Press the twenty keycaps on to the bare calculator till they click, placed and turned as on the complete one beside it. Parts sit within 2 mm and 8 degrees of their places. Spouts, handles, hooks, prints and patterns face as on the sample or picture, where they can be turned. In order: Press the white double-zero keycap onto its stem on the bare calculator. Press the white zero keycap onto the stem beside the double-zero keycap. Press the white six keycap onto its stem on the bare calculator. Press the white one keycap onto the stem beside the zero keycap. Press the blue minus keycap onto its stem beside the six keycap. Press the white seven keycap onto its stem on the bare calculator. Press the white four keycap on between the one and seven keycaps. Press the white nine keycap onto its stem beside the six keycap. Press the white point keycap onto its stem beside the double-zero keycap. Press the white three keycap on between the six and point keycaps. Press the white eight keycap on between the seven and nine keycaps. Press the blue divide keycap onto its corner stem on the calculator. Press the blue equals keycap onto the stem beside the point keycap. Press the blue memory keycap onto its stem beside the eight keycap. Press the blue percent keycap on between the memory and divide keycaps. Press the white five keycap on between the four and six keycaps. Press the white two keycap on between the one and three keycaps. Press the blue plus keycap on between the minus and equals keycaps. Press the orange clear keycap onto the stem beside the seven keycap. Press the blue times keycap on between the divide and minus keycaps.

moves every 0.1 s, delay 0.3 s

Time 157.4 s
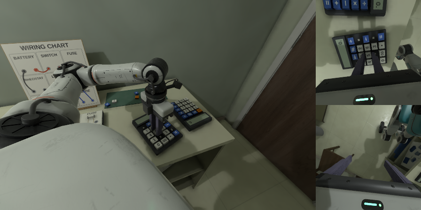C540 R609529191500600500434500575128e569488133 L496600327500600500561500421026e423546342 E549540

hold
L500500500500500500474
hold
hold
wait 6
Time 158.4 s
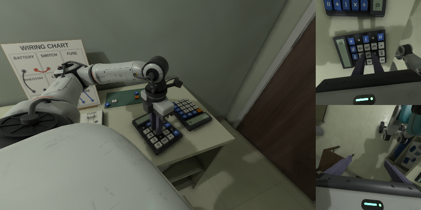C540 R609529191500600500434500575128e569488133 L496599327500600500561500421026e424545343 E549540

hold
L500501500
L500504501
L500508501
L500511500
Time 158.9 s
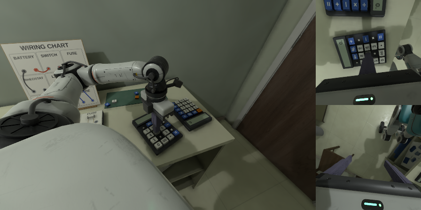C540 R609529191500600500434500575128e569488133 L496599327500600500561500421000e424545343 E549540

L500511499
L499513499
hold
L500511499
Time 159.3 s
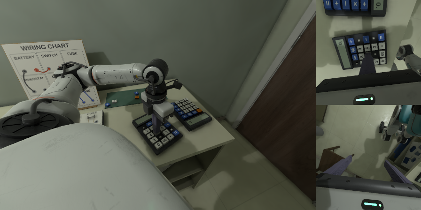C540 R609530191500600500434500575128e569488133 L496601328500600501561501421000e423546343 E549540

L500505499
L500494499
L500489499
L500492500
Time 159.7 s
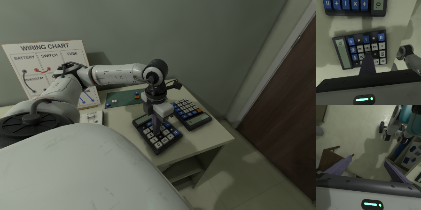C540 R609530191500600500434500575128e569488133 L496601328500600501561501421000e423546343 E549540

hold
L500500500
hold
L498497501500501500530
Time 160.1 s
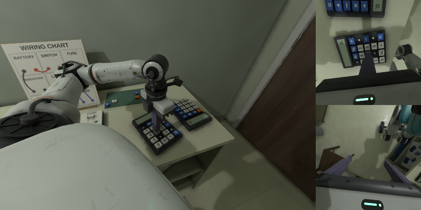C540 R609529191500600500434500575128e569488133 L496598328500600500561500421000e424545343 E549540

L495493504
L489490510500502500500
L481490518500503500500
L473491525500504500500
L467494530500506500500
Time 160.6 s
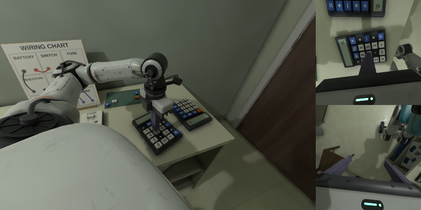C540 R609529191500600500434500575128e569488133 L495596328500600500560500420008e423545342 E549540

L465496532500506500500
L464497533500506500500
L463499534500507500500
L463501534500507500500
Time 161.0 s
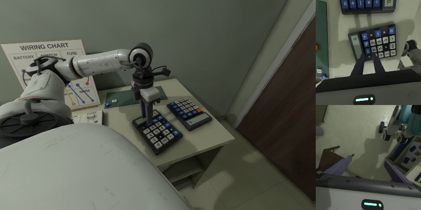C540 R609529191500600500434500575128e569488133 L483592339500600500555500416030e410538335 E549540

L463501534501506500500e485492483
L463502533501506501500
L464504533501506500500
L464505533501506500500
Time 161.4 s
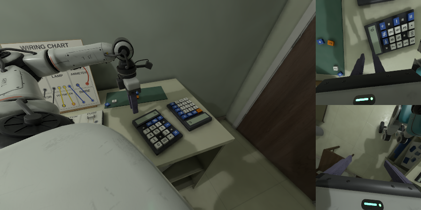C540 R609529191500600500434500575128e569488133 L467592354500600499546499411030e398531325 E549540

L464506534501507501500
L464508533500507501500
L467510530500506500500
L472511526501505500500
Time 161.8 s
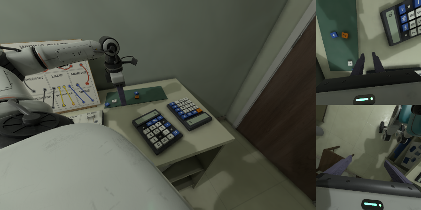C540 R609529191500600500434500575128e569488133 L451593369501600500538499408030e393528319 E549540

L479512520501504501500
L487511512
L494509506
hold
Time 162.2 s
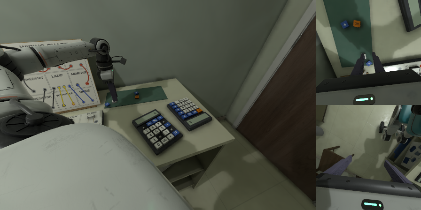C540 R609529191500600500434500575128e569488133 L436597382501600499529499404030e394528320 E549540

hold
hold
hold
L500503500
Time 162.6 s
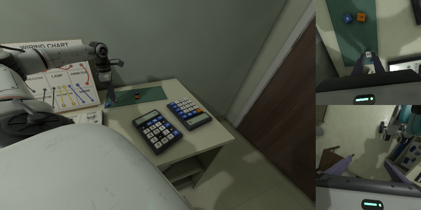C540 R609529191500600500434500575128e569488133 L432601385500600500528500404030e395528321 E549540

L500507500
L501508500
L501507500
L500504500
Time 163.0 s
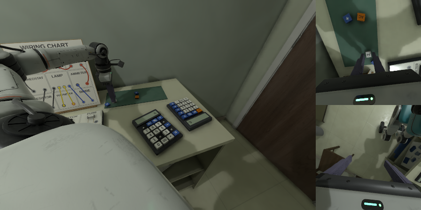C540 R609529191500600500434500575128e569488133 L432602385500600500528500404030e394528321 E549540

hold
hold
L500500500500500500470
hold
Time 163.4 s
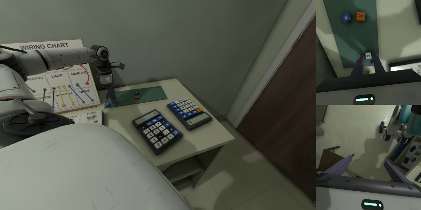C540 R609529191500600500434500575128e569488133 L432604385500600500528500404030e395529321 E549540

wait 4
L500499500
L500493500
L501487499e498502498
L506484493500499500500e497503497
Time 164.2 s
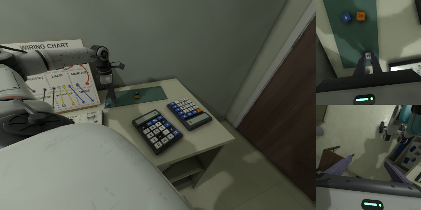C540 R609529191500600500434500575128e569488133 L432604385500600500528500404020e395529321 E549540

L514484487500498500500e497499496
L523486478500496500500e497497496
L530489471500495500500e498498497
L534491468500495500500e499501499
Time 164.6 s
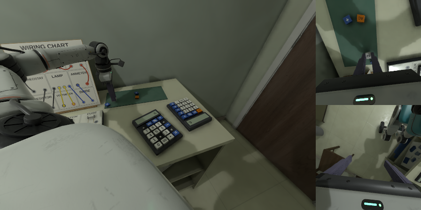C540 R609529191500600500434500575128e569488133 L434600384500600500528500404020e394529320 E549540

L536493466499495499500
L537494466499494499500
L537496465499494500500
L537497465499494500500
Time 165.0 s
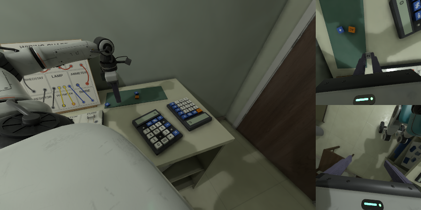C540 R609529191500600500434500575128e569488133 L448594371499600501536501407020e393529319 E549540

L537498466499494499500
L537499466499494499500
L537500465499494500500
L536501465499494500500
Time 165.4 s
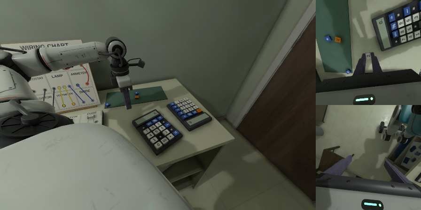C540 R609529191500600500434500575128e569488133 L462592357499600501543501410020e396530323 E549540

L536502466499494499500
L537503466500494499500
L536505467500494500500
L532507470499495500500
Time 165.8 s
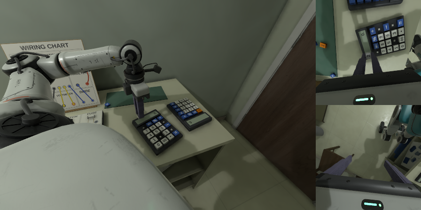C540 R609529191500600500434500575128e569488133 L481592340500600500552501415020e409538335 E549540

L526508475499496499500e533511513
L517510483500497499500
L510510491
L505506496
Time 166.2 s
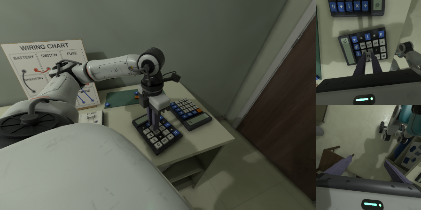C540 R609529191500600500434500575128e569488133 L496594326500600500559500419020e427546344 E549540

hold
hold
hold
L500503500
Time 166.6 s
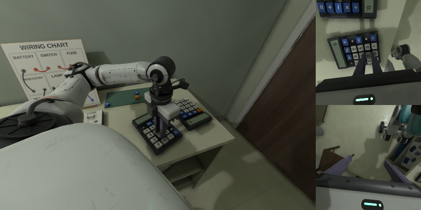C540 R609529191500600500434500575128e569488133 L500597322500600500560500420020e430547345 E549540

L500506500
L500506501
L500505501
hold
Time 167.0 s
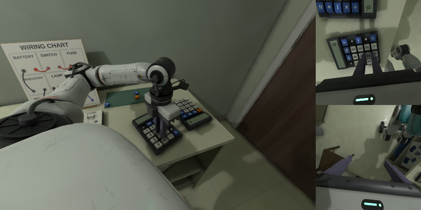C540 R609529191500600500434500575128e569488133 L500598322500600500560500420020e430547345 E549540

hold
hold
L500500500500500500510
L500500500500500500506
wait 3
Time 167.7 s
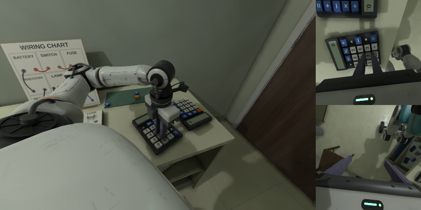C540 R609529191500600500434500575128e569488133 L500600322500600500560500420020e430548345 E549540

hold
L500498500
L500495500
L500495499
hold
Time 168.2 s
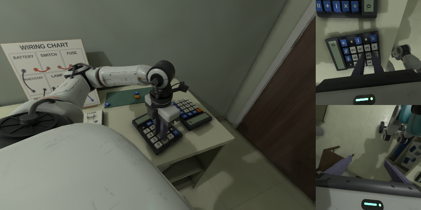C540 R609529191500600500434500575128e569488133 L500600322500600500560500420026e430548345 E549540

hold
hold
L500500501500499501474
hold
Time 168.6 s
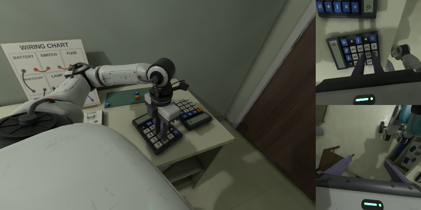C540 R609529191500600500434500575128e569488133 L500598322500600500560500420026e430547345 E549540

L500500500500500500500
hold
hold
hold
L500501500
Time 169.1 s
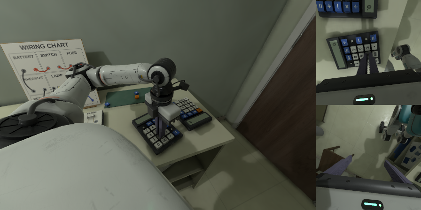C540 R609529191500600500434500575128e569488133 L500598322500600500561500421000e431547345 E549540

L499505500
L499508500
L500510500
L500511499
L500513500
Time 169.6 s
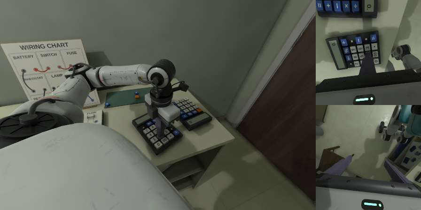C540 R609529191500600500434500575128e569488133 L500600322500600500561500421000e430548345 E549540

hold
L500511499
L500505499
L500494499
L500489499
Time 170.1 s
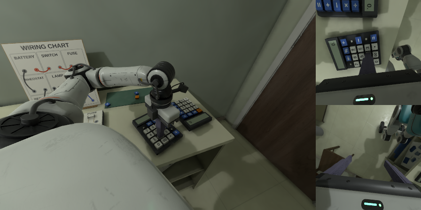C540 R609529191500600500434500575128e569488133 L500600323500600501561501420000e430548345 E549540

L500491500
hold
hold
hold
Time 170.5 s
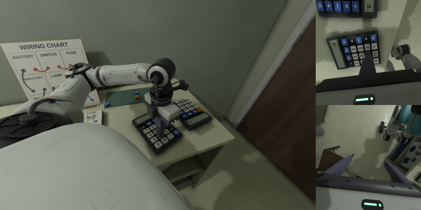C540 R609529191500600500434500575128e569488133 L500597322500600500561500421000e430547345 E549540

L498495504500500500532
L496491511
L491490522500501500500
L485491532
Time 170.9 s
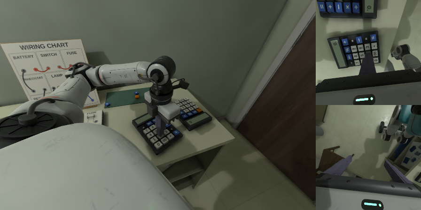C540 R609529191500600500434500575128e569488133 L500597322500600500561500420000e430547345 E549540

L481492540
L479495546500501500500
L479497549
L479498549501501500500
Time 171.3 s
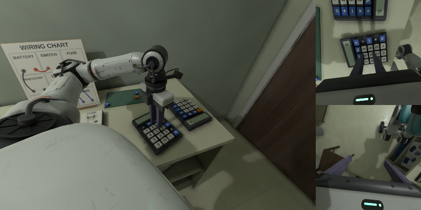C540 R609529191500600500434500575128e569488133 L495592333500600500560500420032e424544343 E549540

L478500548
L478501548501501500500
L479502549501502500500
L479503549
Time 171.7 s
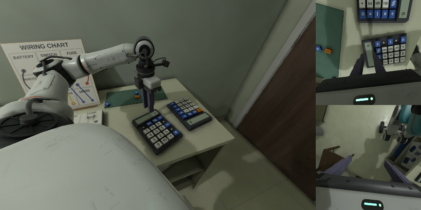C540 R609529191500600500434500575128e569488133 L485591355500600499559499419032e414541338 E549540

L479505549501501501500
L479506548
L480507548501501500500e511501507
L480508547501501500500
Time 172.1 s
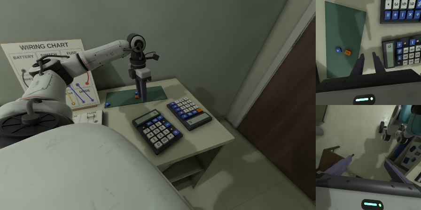C540 R609529191500600500434500575128e569488133 L475592377500600499557499418032e413540337 E549540

L482510543
L486512536501501500500
L491512525
L496511514
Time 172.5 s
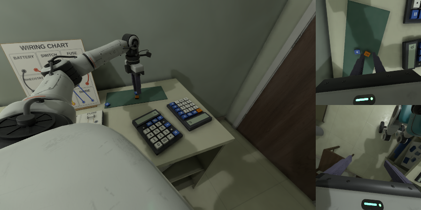C540 R609529191500600500434500575128e569488133 L464596400500600499556499417032e420542341 E549540

L499507506
L501503502501501501500
hold
hold
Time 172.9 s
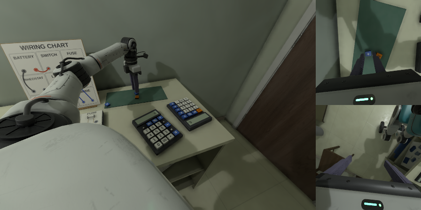C540 R609529191500600500434500575128e569488133 L462601407501600499556499417032e424544343 E549540

L500503500
L500507500
L500508500
L500506500
